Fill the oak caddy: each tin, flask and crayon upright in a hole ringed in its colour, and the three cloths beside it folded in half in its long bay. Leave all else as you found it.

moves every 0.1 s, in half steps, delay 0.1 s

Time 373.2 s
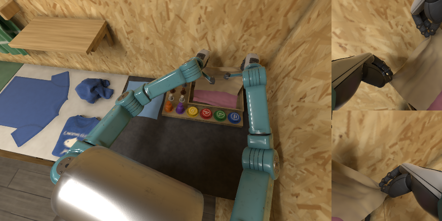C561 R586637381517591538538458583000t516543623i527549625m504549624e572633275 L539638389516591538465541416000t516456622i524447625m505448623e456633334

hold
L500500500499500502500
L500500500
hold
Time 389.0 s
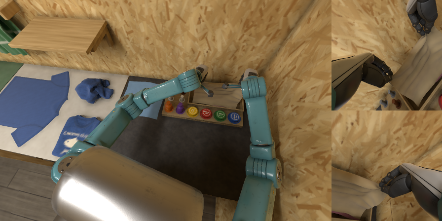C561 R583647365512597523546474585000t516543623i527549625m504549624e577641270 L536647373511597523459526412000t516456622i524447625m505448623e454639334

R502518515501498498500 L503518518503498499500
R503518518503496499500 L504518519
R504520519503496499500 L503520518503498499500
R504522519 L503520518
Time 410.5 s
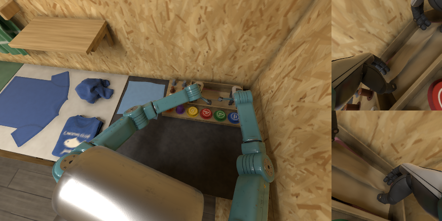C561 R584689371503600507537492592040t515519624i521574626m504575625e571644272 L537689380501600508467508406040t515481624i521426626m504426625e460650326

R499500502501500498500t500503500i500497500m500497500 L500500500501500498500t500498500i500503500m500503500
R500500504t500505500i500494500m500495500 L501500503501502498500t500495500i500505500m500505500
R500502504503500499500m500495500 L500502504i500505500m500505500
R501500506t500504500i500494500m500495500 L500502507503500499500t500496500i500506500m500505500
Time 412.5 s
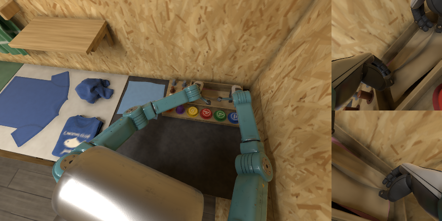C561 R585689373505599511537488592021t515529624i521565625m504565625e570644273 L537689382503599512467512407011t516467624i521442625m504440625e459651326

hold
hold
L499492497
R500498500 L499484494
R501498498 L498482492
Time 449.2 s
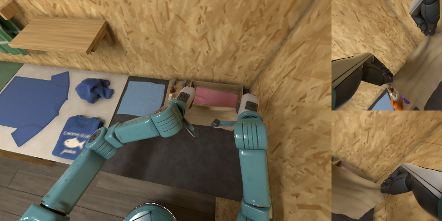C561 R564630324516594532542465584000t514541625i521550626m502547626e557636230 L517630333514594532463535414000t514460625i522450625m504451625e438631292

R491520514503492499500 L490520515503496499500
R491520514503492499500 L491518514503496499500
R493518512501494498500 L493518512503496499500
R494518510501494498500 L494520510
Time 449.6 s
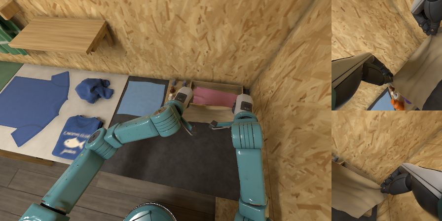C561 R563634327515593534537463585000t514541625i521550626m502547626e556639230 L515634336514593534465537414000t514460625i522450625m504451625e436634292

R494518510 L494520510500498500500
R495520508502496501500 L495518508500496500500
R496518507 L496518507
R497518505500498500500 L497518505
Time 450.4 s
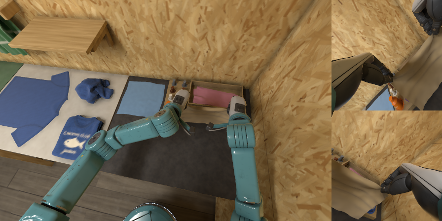C561 R561642330513593535534463586000t514541625i521550626m502547626e555642229 L513642338513593535468537413000t514460625i522450625m504451625e434639292

R498518503 L498518503
R499516502 L499516502
R499516497 L499516497
R500516493 L498516492
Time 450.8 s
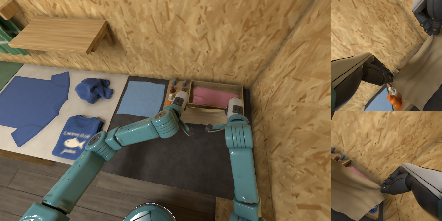C561 R560646330513593535533463587000t514541625i521550626m502547626e555644228 L513646339513593535468537413000t514460625i522450625m504451625e433641291

R497516489497500501500 L497516489497498501500
R497516486 L497516486
R497518482496500502500 L497518482497500501500
R497520482 L496520481497500501500
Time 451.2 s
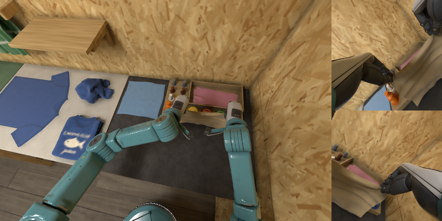C561 R560649328513593534533464587000t514541625i521550626m502547626e555647227 L513649336512593534468536412000t514460625i522450625m504451625e432643291

R497520482497500501500 L496520481496500502500
R495524478494500501500 L496522481496500502500e493508500
R496524476 L496524476496500502500
R497524475496500502500 L496526476494500501500
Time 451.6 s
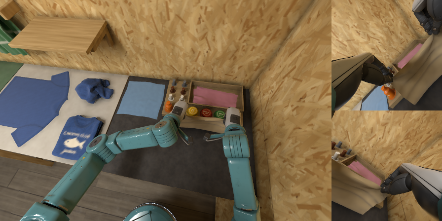C561 R559653323512594531534467588000t514541625i521550626m502547626e557651224 L512653332511594532468534411000t514460625i522450625m504451625e431645290

R495524473496500502500 L497526475
R494526472494500501500 L495526473496500502500
R495526473 L494526472496500502500
R495526473496500502500 L495524473494500501500
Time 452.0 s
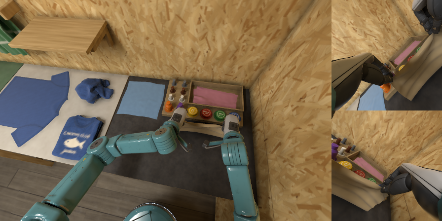C561 R558660317511595528534470589000t514541625i521550626m502547626e558656219 L511660325510595528467530410000t514460625i522450625m504451625e430650289

R494526475496500502500 L495526473
R494526475494500501500 L495526473496500502500
R495526473494500501500 L494526475496500502500
R494524475496500502500e509512478 L496526476494500501500
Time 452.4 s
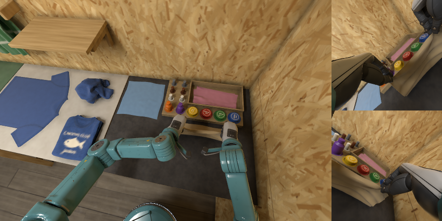C561 R557664312510596526534473590000t514541625i521550626m502547626e559660216 L510664320509596526467528410000t514460625i522450625m504451625e429653288

R494526475496500502500 L494526475
R495528473496500502500 L495526473496500502500
R495528473494500501500 L495528473496500502500
R495528473 L495528473496502502500
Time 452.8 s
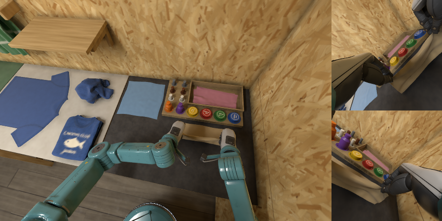C561 R556671305509597523535476591000t514541625i521551626m502547626e561664210 L508671314508597523467524409000t514460625i522450625m504451625e428657285

R494528475497500501500 L494526475496502502500
R494528475496500502500 L494526475
R495526473496502502500 L494528475496500500500e492512495
R495526473494502501500 L495526473494500501500
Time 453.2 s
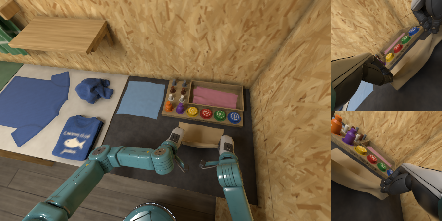C561 R555677300508598520536478591000t514541625i521551626m502547626e561667205 L507677308508598520466522409000t514460625i522450625m504451625e426660284

R494524475494500501500 L494524475
R495524478496500502500 L496524476496500502500
R495524478496500502500 L496524476494502501500
R497522479494502501500 L498522477494502501500
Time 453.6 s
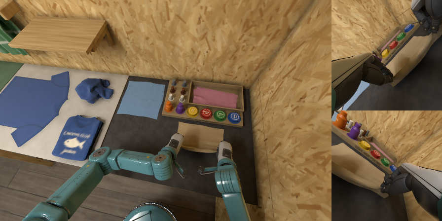C561 R554682294507598517536482591000t514541625i521551626m502547626e561670200 L506682303507598517465518408000t514460625i522450625m504451625e426663282

R497520479 L496520481496500502500
R497518479496500502500 L496518481496500502500
R497518479496500502500 L496518481496500502500
R497516482494502501500 L496516481496500502500
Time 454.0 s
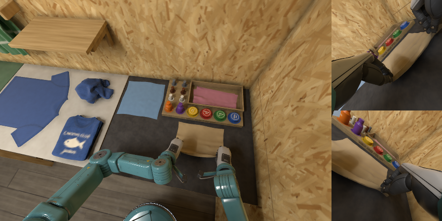C561 R553686290505599514537485592000t514541625i521551626m502547626e561672197 L505686299505599514465515408000t514459625i522450625m504451625e425666280

R496516483494502501500 L497516482494500501500
R496516483494502501500 L497516482494500501500
R497516482496500502500 L497516482496500502500
R496512483496500502500 L498514485496500502500
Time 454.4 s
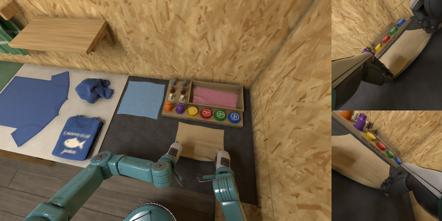C561 R552689286505599511538488592000t514541625i521551626m502547626e561673195 L505689295504599511464512407000t514459625i522450626m504451625e425667279

R498508492 L499508490
R499504497
hold
hold
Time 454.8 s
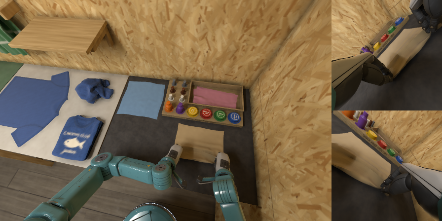C561 R552691285504599510538489592000t514541625i521551626m502547626e561674193 L505690293504599510464510407000t514459625i522450626m504451625e425668278

hold
R500500496t504526489i499486494m503494496 L498500496t503475489i497516493m500504497
R499500490497500501500t502503497i500504499m501509500 L498502492497500501500t502497497i499496500m500489501
R497502489t500477500i500527502m501529501 L497502489t501521501i499474502m500473502
R496502491t500473500i498531500m500536501 L498500492t500532500i500469500m500470501
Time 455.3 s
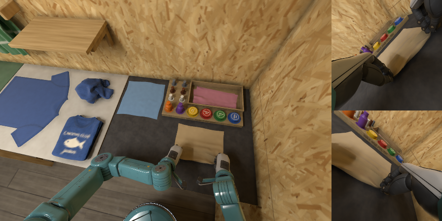C561 R551691283504600509538491592004t515539624i523558626m503558626e561674192 L504691292503600508464509407005t515462624i522444626m504440626e425669277

R498500492t501472500i499523499m501526499 L499500494t501530500i499469499m500479500
Rt500483499i499513498 L499500494t500517499i499485498m500488499
R500498496499500502500 L499498494t500505499
R498498496 L499498497500498500500
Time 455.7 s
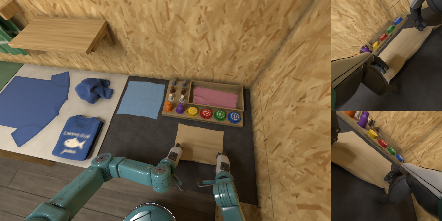C561 R551691282503600508538491592058t515511625i521584626m504584625e562674192 L504691291503600509464509407060t515491625i521415625m504417626e425669277

R499496497500498500500i500501500 L501496498
R498494499500496500500 L501494498499496502500
R501490503 L501490503
R501488506498496499500 L501488506498496499500
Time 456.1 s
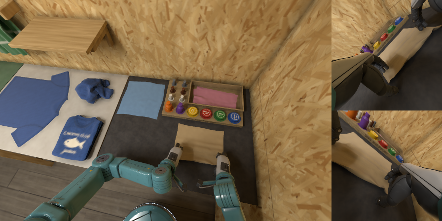C561 R551689281503600508537491593060t515509624i521585625m504584625e562674192 L504689290503600508466509406060t515490624i521415625m504416626e427669277

R503486511497494501500 L503486511498496499500
R503484514 L505486515497494501500e511486509
R505488515499496502500 L505486518
R504492517500494500500 L504490519499496502500
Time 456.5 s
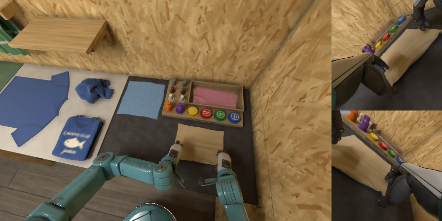C561 R552687284502600507534493594060t515509624i521585625m504584625e563672194 L505687293503600507469507405060t515490624i521415625m504416626e428667278

R504494519 L504496519500496500500
R504498519500496500500 L504500519500496500500
R506500520500496500500 L505500522500496500500
R506502520500496500500 L506500525500496500500
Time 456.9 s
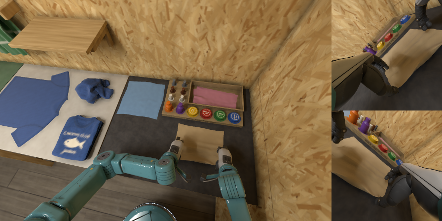C561 R553686288502600507531493595060t515509624i521585625m504584625e563671197 L506686297502600506472507404060t515490624i521415625m504416626e429665279

R507504523500496500500 L507504526500496500500
R507506526 L506506528500496500500
R509508527500498500500 L506508528
R509508527500496500500 L506508528501498498500
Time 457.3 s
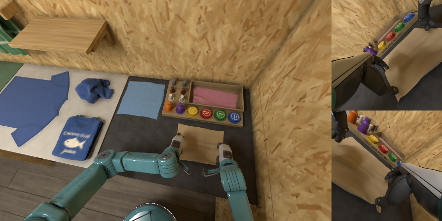C561 R554687293502600506528493596060t515509624i521585625m504584625e562669201 L507687304501600506475506403060t515490624i521415625m504416626e430664279

R505506518 L505506518
hold
L500500500
hold
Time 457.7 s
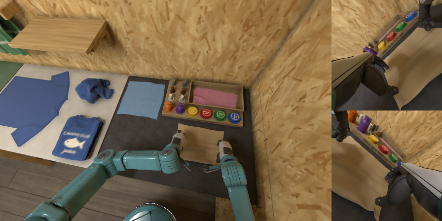C561 R555688296502600507527493596060t515509624i521585625m504584625e562668203 L508688306502600507476507403060t515490624i521415625m504416626e431664280

hold
R501506506 L501506506500498500500
R503510511500498500500 L503510511500496500500
R501512513 L503512511
R501510510500498500500 L501512510500498500500
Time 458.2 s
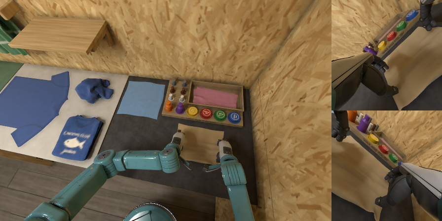C561 R555689297502600507526493596060t515509624i521585625m504584625e561668204 L508689307502600507477507403060t515490624i521415625m504416626e431664279

R500508507 L500510507
R501508503 L502508504
L502504501
R500502500 L500502500
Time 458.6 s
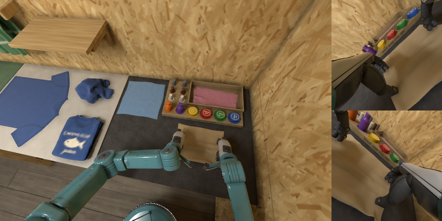C561 R555691298502600507526493596060t515509624i521585625m504584625e561668204 L508691309502600507478507403060t515490624i521415625m504416626e431664279

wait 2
R500504500 L500504500
R500506500 L500506500
R501506503t500501500 L501506503
R501506506 L501506506
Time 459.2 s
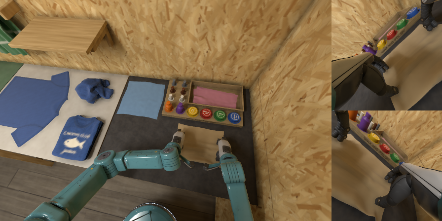C561 R555691298502600507526493596061t515509624i521585625m504584625e560669204 L508691309502600507478507403060t515491624i521415625m504416626e431664279

R502506508 L500506507
R502506508 L502506508t500499500
R502506508t501504500 L501506510
R504506509 L501506510
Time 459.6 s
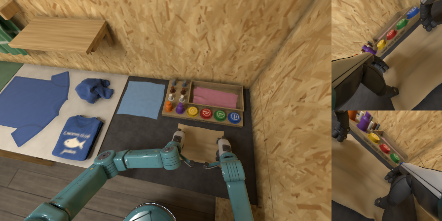C561 R556691300501600506526494596063t514506624i521585625m504584625e560668205 L509691310502600506478506403063t515494624i521415625m504416626e431664279

R504506509t501505500 L500504512t500495500
R504506509t501505500 L501504513
R503506511t501506500 L501504513t500493501
R503504511 L501504513
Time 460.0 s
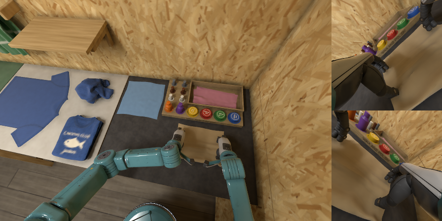C561 R556691301501600506526494596062t515507624i521585625m504584625e560667207 L509691311502600506478506403063t515494624i521415625m504416626e431664280

R501504513t501506500 L502506515t500493501
R501506513 L502506515
R503506514 L500506514t501493500
R504506512 L500506514t501493499
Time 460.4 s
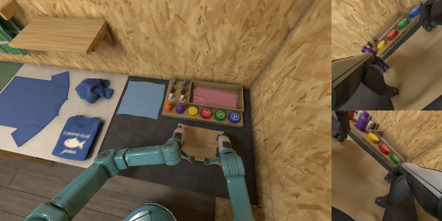C561 R556691304501600506526493596060t515510624i521585625m504584625e559666209 L509691314502600506478506403062t515492625i521415625m504416626e432663280

R503506514 L502506515t501493499e498492506
R503506514t500504501 L502506515
R503504514 L501506517
R503506514 L501504517t500497500
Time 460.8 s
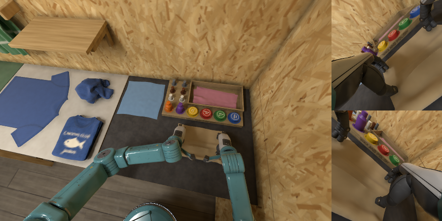C561 R557691306501600506526494596060t515509624i521585625m504584625e558665210 L510691316502600506478506403058t515489624i521415625m504416626e432661281

R503506511 L501504513
Rt501504500 Lt500498500
hold
hold
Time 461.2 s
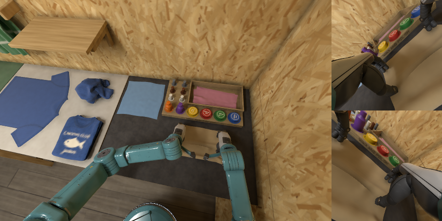C561 R557691308501600506526494596060t515509625i521585625m504584625e558665212 L510691318502600506478507403058t515489624i521415625m504416626e432661281

R503506507t501504499 L502506508t500499500
R503506514 L502506515
R505506518 L503504518
R505506518 L502504520t500498501
R504504517t501502500 L503504518
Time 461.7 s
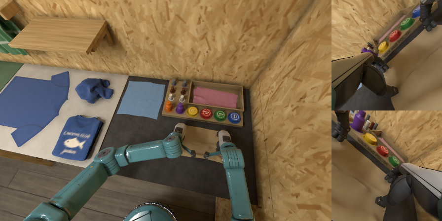C561 R558691310501600506526494596059t515510624i521585625m504584625e557664213 L510691320502600506478506403060t515491624i521415625m504416626e433660281

R504504517 L503506518
R504504517 L503506518t501496500
R504504517 L502506520t501494500
R504504517 L503506521
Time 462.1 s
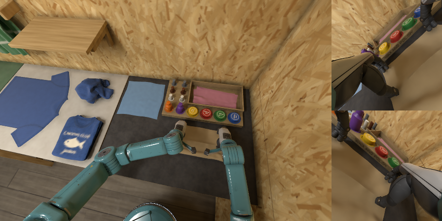C561 R558691313501600506526494596060t515509624i521585625m504584625e556661217 L511691323502600506478506403063t515493625i521415625m504416626e434659282

R503504518 L503506521t501494500
R504504519 L503506518t501494500
R504504517t500504501 L503506518t501493500
R504504517 L503506518
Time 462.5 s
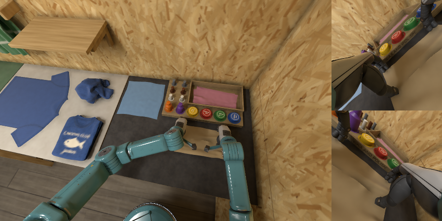C561 R559691317501600506526494596060t516509624i521585625m504584625e554659220 L512691327502600506478506403061t515492625i521415625m504416626e435657282

R504504517 L503506518
R503506511 L500506514
hold
hold
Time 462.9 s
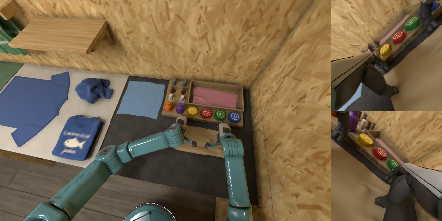C561 R559691319502600506526494596061t515509625i521585625m504584625e553658221 L512691329502600506478506403059t516490625i521415625m504416626e436656283

Lt500495499
R502506501
R502504501t500505499 L499504502
R501502498 L498500499t499498500
Lt499499500
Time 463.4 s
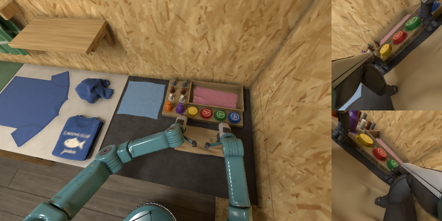C561 R559691319502600506526494596059t515510624i521585625m504584625e553658221 L512691329502600506478507403056t516487624i521415625m504416626e436657283

Rt500502500 Lt499501501
hold
Rt500499500 Lt499503501
Lt499503500
Rt500498500 Lt499504500
hold
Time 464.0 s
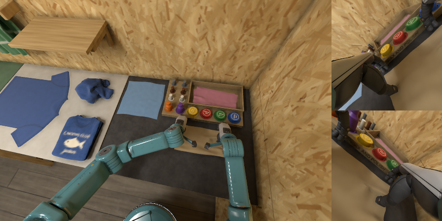C561 R559691319502600507526493596058t515512624i521585625m504584625e554658221 L512691329502600507478507403059t515489625i521415625m504416626e436657283

Rt500498500 Lt499504500
Rt500497500
R500502500
Lt500503499
Rt500497501 Lt500504499
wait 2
R500504500t500497500
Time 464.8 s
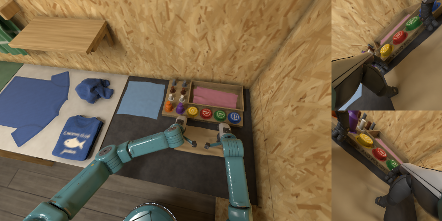C561 R559691319502600507526493596059t515510625i521585625m504584625e554658221 L512691329502600507478507403061t515492624i521415625m504416626e436657283

R501498498t500490499i500506500m500506500 L501496498t501507500i500495500m500494500
R500488496t500483499i500511500m500512500 L499486494499500502500t501514500i500490500m500489500
R497484489498500499500t500478498i500516500m500516500 L499482487497500501500t501518499i500485500m500484499
R496488481497500501500i500513500m500516500 L497486479t500514499i500484499m500483500
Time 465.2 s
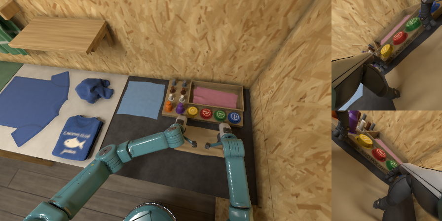C561 R559690318502600506526493596080t515498624i521593626m504593626e554658221 L512689328501600506478506403079t515502624i521408626m504408626e436656283

R495494471497500501500t500493499 L493494470497500501500m500488500
R494496461497500501500t500499500i500504499e520514472 L492496460497500501500
R493498455496500502500 L492498452497500501500
R492498452496500502500 L491500450496500502500e492510497
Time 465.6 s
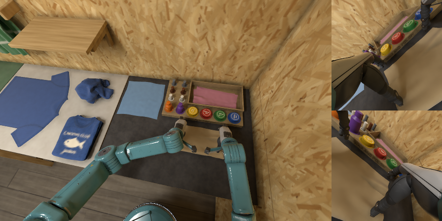C561 R558688310501600504526496597096t515487623i522604625m504606626e558661215 L510688320501600504478504403096t515513623i521394624m504394626e434659282

R493498455497500501500 L491500454496500502500
R492500460497500501500 L492498460
R494500468496500502500 L494500465497500501500
R495502473 L497502472494500501500
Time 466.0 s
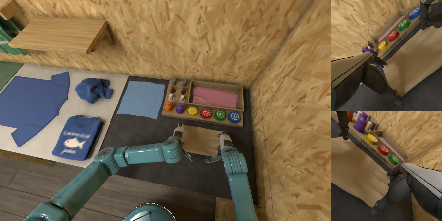C561 R557688301500600502526498597096t515487623i522606624m504606626e561665209 L509688311501600502478503403096t515513623i521394624m504394626e432661281

R497504479496500500500 L497504479
R497506482496500500500 L497506482
R498508485 L498508485
R497510489 L499510487497500501500
